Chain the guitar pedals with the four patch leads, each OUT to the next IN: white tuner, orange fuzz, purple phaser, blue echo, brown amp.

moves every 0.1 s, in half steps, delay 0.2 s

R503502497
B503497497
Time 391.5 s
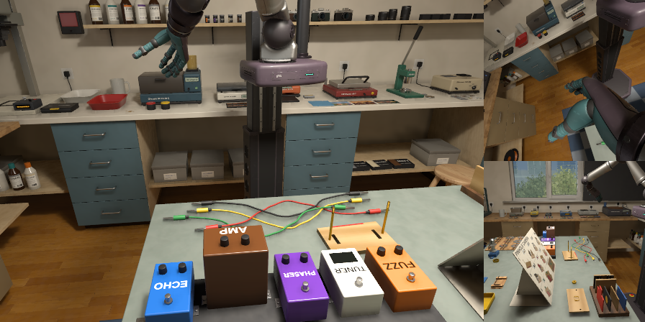C524 R440523467419558505532536587096t515488623i521606624m504606625r487607622l472604602e509444499

B512488488
B523476477
B532467469
R490508486 B537462464
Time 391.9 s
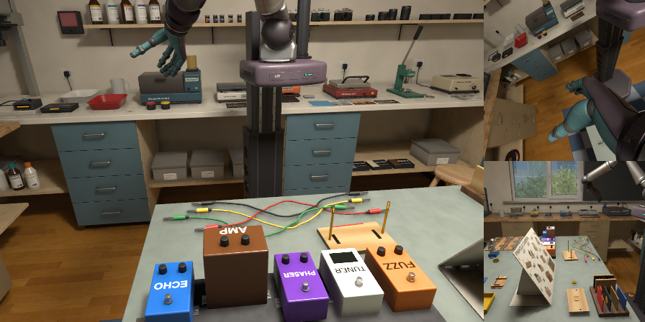C524 R437522467419558507534537587096t515488623i521606624m504606625r487607622l472604602e507444497

B538461463
B534465467
B525473475
B514484484
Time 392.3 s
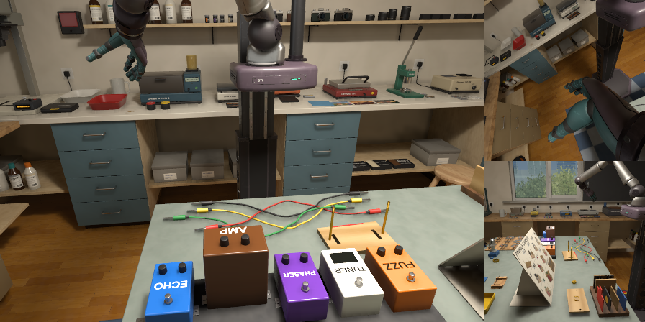C524 R411523455421559517544536582096t515488623i521606624m504606625r487607622l472604602e484444478

hold
hold
hold
hold
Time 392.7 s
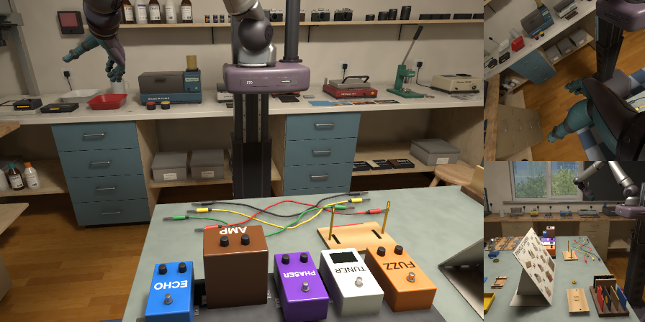C524 R406523456421559519546537581096t515488623i521606624m504606625r487607622l472604602e479443475

hold
hold
hold
hold
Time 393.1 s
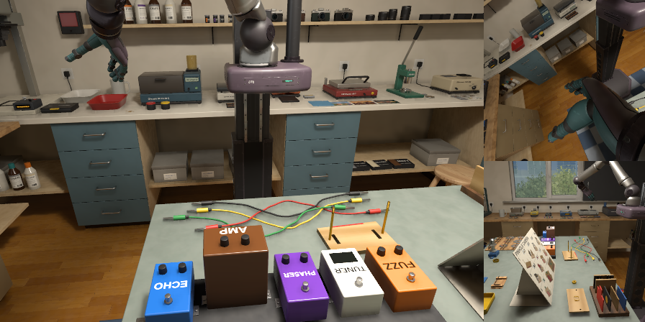C524 R406523455421559519546536581096t515488623i521606624m504606625r487607622l472604602e479444475

R503502497
Ri499500500m500496500
Ri497500500m500476497r500484501l500495502
Ri496500500m501449480r500456492l502471507
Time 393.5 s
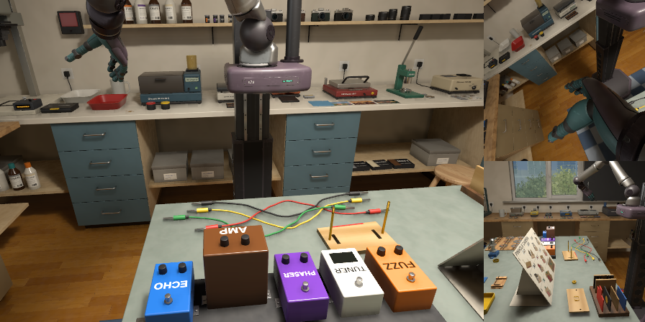C524 R406523455421558519546536581096t515488623i521606624m504606625r487607622l472604602e479444475

Ri495500500m502445456r502438465l506442491
Rm502466457r503453448l507442463
Rm501488474r502479458l505468455
Rm501497492l501493470
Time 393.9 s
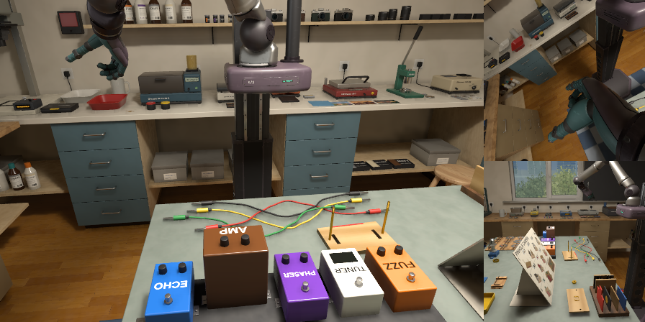C524 R406523455421558519546536581074t515488623i516605624m505548594r488549601l475557603e479444475

Rm500499495l500500490
Rr500500498l501500498
Rr500500498l501500498
Rr500500498
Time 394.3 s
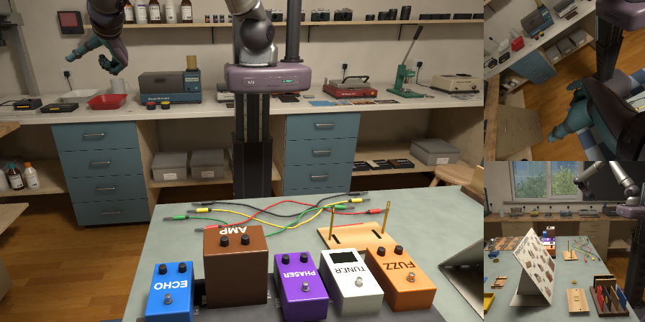C524 R406523455421559519546536581072t515488623i515605624m506543575r490540569l479539563e479444475

Rr500500498l500500498
Rl500500498
hold
Rr500501499
Rl500500499
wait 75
R506510489491504499500t500509502i500485502
R513518484482510499500t500512501i500483498
R523532473467520499500t500512501i500485496
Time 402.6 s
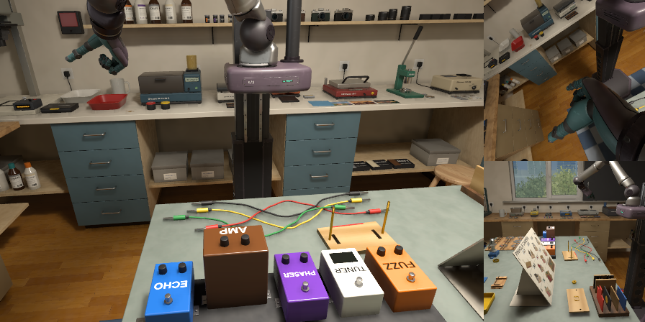C524 R406523455421559519546536581072t515488623i515605624m506543575r490540566l479539560e479444475

R532542467454528498500t500509498i501487484
R538550460445534497500t500510492i501489485
R542552456441538494500t500512485i501490489
R544550456443542493500t500511484i501490496
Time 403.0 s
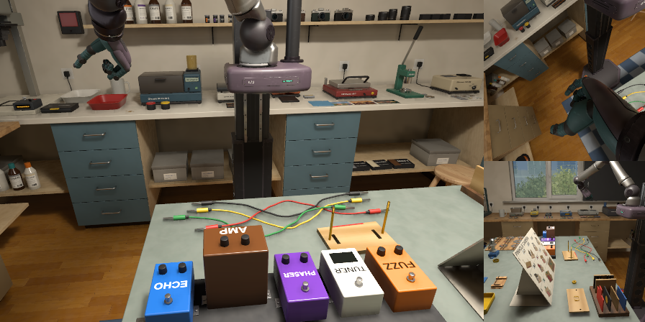C524 R410528452423562516554548569047t515502624i515584619m506543575r490540566l479539560e478443476

R544548456445546493500t501511489i501494499
R544546456447550492500t501511495i500495500
R544544456450552488500t500502500i500497499m500500499
R542544456453554487500t500508498i502488496m500500497r500500498l500501498
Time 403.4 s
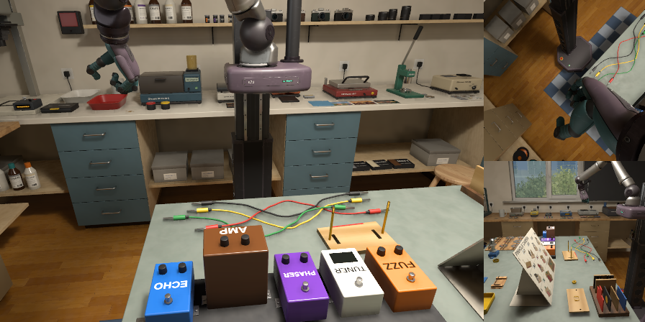C524 R417536445428569512568564535026t516517608i517571607m506543575r490540566l479539560e478441480

R542542456455556486500t500501500i500499500m501500500r500500501l501500500
R542540454457558485500t501503499m500500501r500500501
R541536457459560485500r500500501l500500501
R539534458463560485500
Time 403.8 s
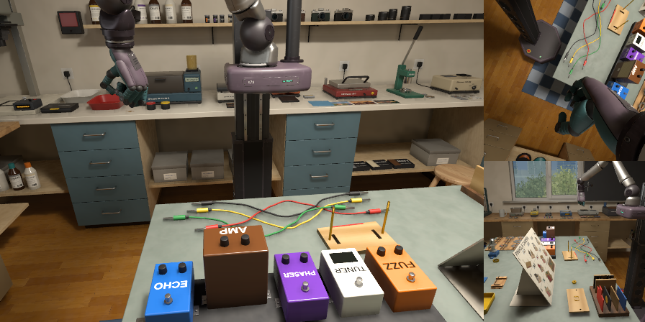C524 R425544438437577513577564493013t516525606i518563605m506543573r490540565l479539559e477440482

R537534459465560484500i500501500
R539532458469562483500
R537532459470564480500
R535530459472564479500
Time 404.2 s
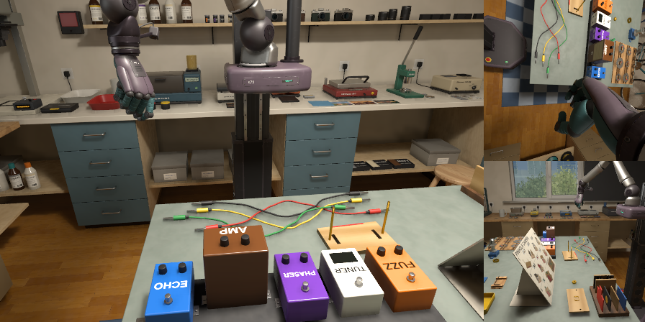C524 R433550432449585515572552453016t517525606i517568607m506543574r490540566l478539560e476440484

R534530462474564480500
R532530463476566480500
R532530463476566480500
R530530464478568479500
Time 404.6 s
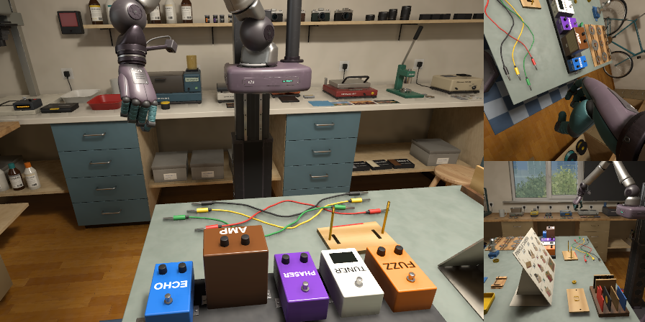C524 R440556425467593517549532419016t517525606i517569607m506543574r490540566l478539560e475441483

R528528464481568480500
R527528465483568479500
R527528465484568478500
R526530468485568480500
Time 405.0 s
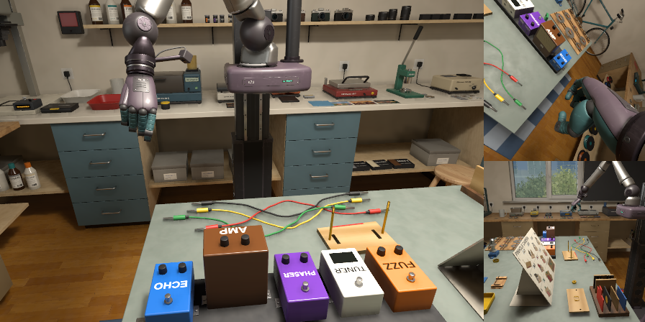C524 R445560420483597515520518404016t517525606i517569607m506543574r490540566l478539560e475442482

R526530468487568479500
R524530468488570481500
R523532471490570480500
R523532473490570482500
